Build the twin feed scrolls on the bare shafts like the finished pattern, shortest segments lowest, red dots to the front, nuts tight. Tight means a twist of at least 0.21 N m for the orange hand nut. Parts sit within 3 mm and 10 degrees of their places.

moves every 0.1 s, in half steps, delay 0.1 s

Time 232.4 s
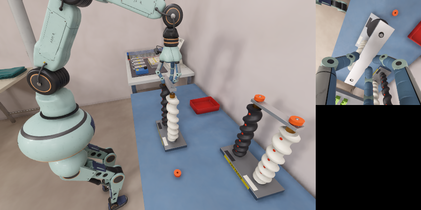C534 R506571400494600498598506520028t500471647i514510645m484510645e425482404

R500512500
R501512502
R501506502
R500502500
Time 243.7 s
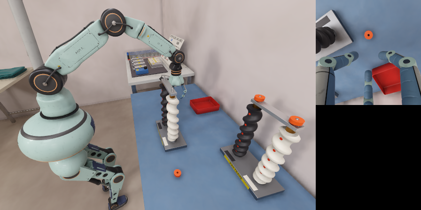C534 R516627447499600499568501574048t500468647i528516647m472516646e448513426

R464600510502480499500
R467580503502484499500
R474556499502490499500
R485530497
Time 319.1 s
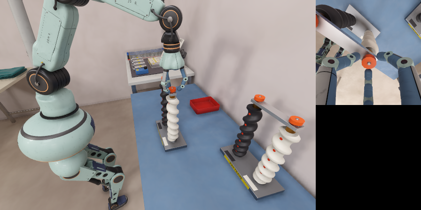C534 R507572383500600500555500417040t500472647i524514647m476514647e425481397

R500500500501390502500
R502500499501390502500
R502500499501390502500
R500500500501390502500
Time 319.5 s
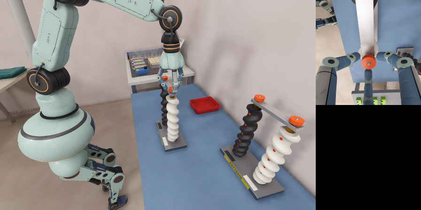C534 R507572383500600500599500483040t500472647i524514647m476514647e425481397

R498500501501390502500
R500500500500390500500
R500500500500390500500
R500500500501390502500
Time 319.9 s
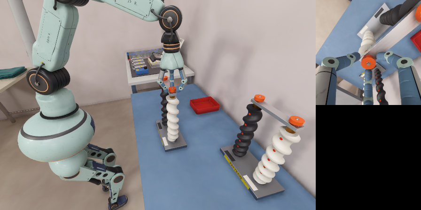C534 R507572383500600500579500561040t500472647i524514647m476514647e425481397

R500500500501390502500
R500500500500390500500
R500500500500390500500
R500500500501390502500
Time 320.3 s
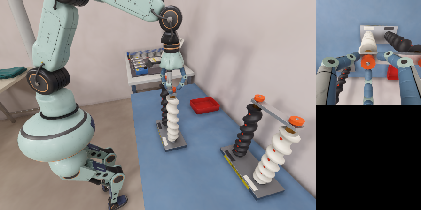C534 R507572383500600500508500600040t500472647i524514647m476514647e425481397

R500500500501390502500t500506500i495497500m505497500
R500500500500390500500
R500500500500394500500t500506500i495497500
R500500500500410500500t500506500i495497500m505497500
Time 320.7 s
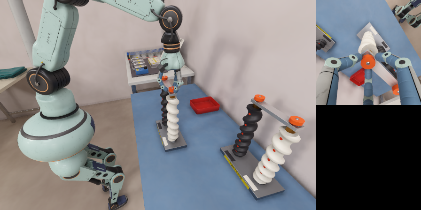C534 R507572383500600500433500574030t500477647i520512647m480511647e425481397

R500500500500430500500t500501500i495497500m505497500
R498500501500462500500i495497500m501500500
Rt500505498i496498498m504498498
Rt500510496i493496496m508496496
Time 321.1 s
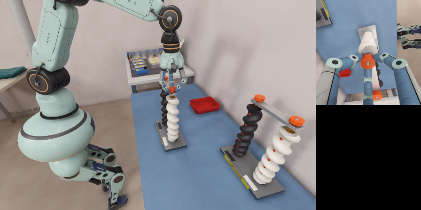C534 R507572382500600500413500549028t500477648i518510648m481510647e425481397

Rt500513495i490494494m513494494
R501500502i489494494
Rm512493494
R499498503500504500500
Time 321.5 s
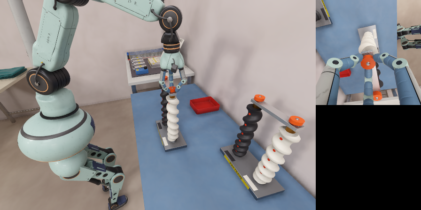C534 R507572382500600500413500549026t500479647i517510647m482511647e425481397

R499498503500526500500
R499500503500552500500
R500500500500578500500
R500498500500598500500i488496495m510491495
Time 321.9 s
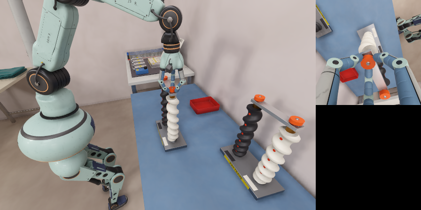C534 R507572382500600500436500577026t500479647i518509647m482511646e425481397

R500498500499606498500
R498500501499608498500
R501500502500606500500
R500500500500606500500
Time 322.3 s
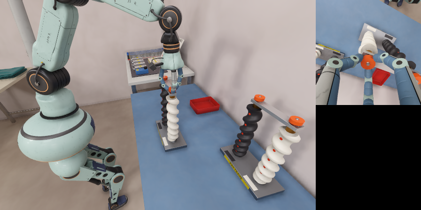C534 R507572383500600500510500600026t500479647i517509647m482511647e425482397

R500500500499606498500
R500500500499606498500
R500500500500606500500
R500500500500606500500
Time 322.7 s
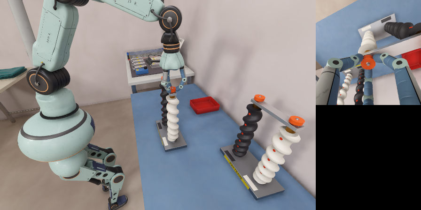C534 R507572383500600500579500562026t500479647i517510647m482511647e425482397

R500500500499606498500
R500500500499606498500
R499500498500606500500
R499500498500606500500m511490494
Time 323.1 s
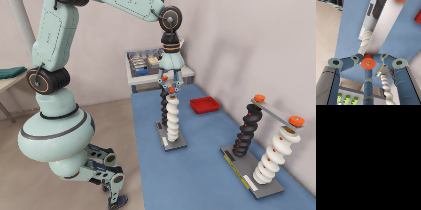C534 R507572383500600500599500487026t500480647i517510647m482511647e425482397

R499500498499606498500
R499500498499606498500
R499500498499606498500
R497500499500608500500
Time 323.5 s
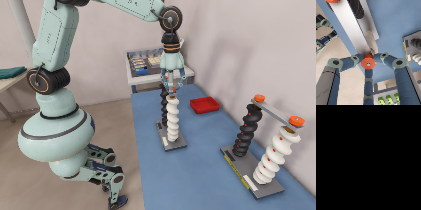C534 R507572383500600500560500420025t500479647i518509647m482511647e425482397

R497500499500606500500i487496495m510489494
R497500499499606498500
R497500499499606498500
R497500499500606500500i486498494
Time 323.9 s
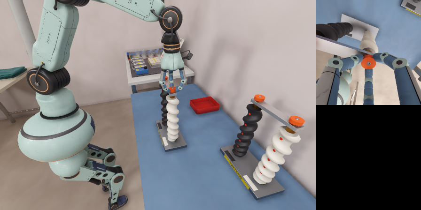C534 R507572383500600500484500401025t500480647i519508647m483511647e425481397

R498500501500606500500
R498500501500600500500
R500500500500482500500i484501494m508487494
hold
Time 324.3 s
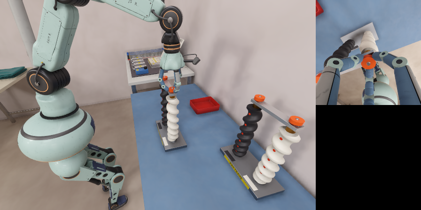C534 R507572382500600500445500416025t500480647i519508646m482511647e425482397

hold
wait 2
R494500501t500512495i485497493m515488491
R492500502500504500500t500519490i476491486m525483484
R492500502500512500500t500524486i470487480m530481478
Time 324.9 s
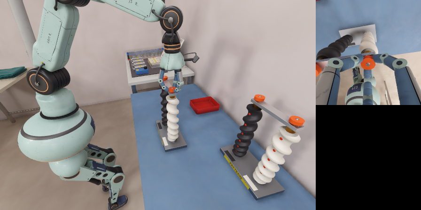C534 R508572382500600500454500411025t500480647i517510646m480509647e425482397

R494498501500520500500
R494498501501526502500t500524487i469488480m529480478
R494498501501528502500i468489480
R494498501500528500500
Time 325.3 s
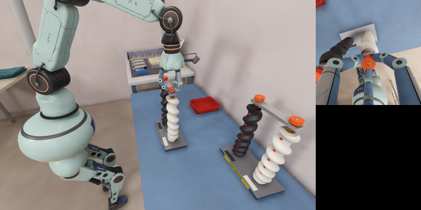C534 R507573383500600500441500419024t500481646i518507646m483511646e425482397

R494498501500526500500i466492480m527477479
R496498500500526500500
R496498500500526500500i464495479m525475479
R496498500500522500500
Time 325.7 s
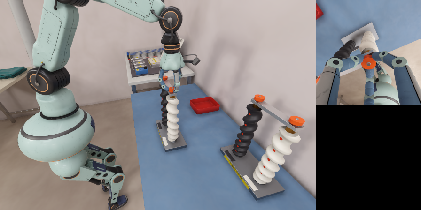C534 R507573383500600500427500432024t500481646i519506646m484512646e425481397

R496498500500514500500
R496498500500510500500i464496479m524474479
R496498500501510502500
R496498500501510502500
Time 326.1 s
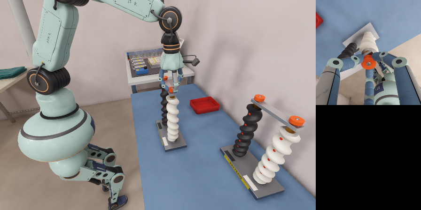C534 R507573383501600500420501440024t500481646i519506646m484512646e425481397

R496498500498512501500i463497479
R496498500498512501500
R498500501502496499500t501523488i463498479m523473479
hold
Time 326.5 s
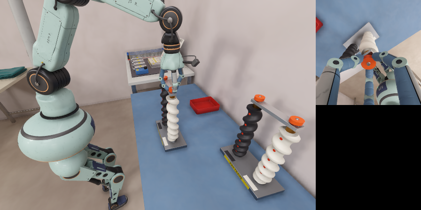C534 R507573383500600500417500444024t500481646i519506646m484512646e425481397

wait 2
Rt501523488i463498479m524473479
Rt501515493i474498488m519482487
R498498501500498500500t500504499i493500498m504495498
R498498501500492500500t500498500i501501500m499501500
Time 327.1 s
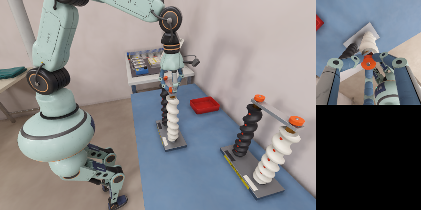C534 R507573382501600501419501441024t500481646i518507646m483512646e425481397

R498498501501490502500t500497500i503502500m497501500
R498498501501492502500t500493500i505504500m494503500
Rt500488500i509508500m489505500
Rt500490500i508508500m492503500
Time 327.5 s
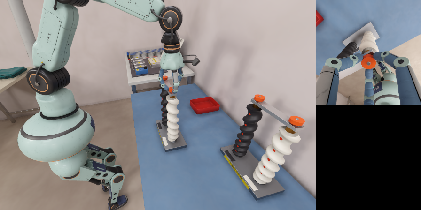C534 R507572383500600501423501436034t500475647i523510646m479514646e425482397

Rt500495500i504505500
hold
R500498500
R500486500
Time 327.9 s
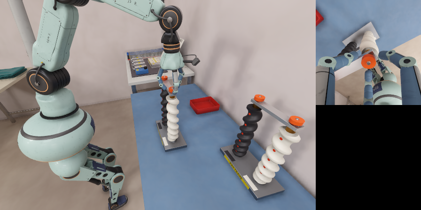C534 R507572383500600501423501436049t500468647i528516647m472516646e425481397

R500470500
R499454498
R500442500
R500430500
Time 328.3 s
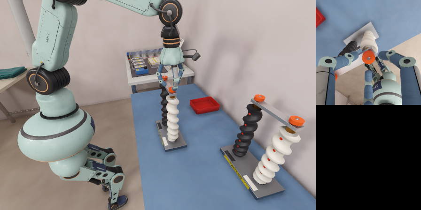C534 R507564383500600501423501436049t500468647i528516647m472516646e423480397

R500430500
R502438499
R502456499
R500478500
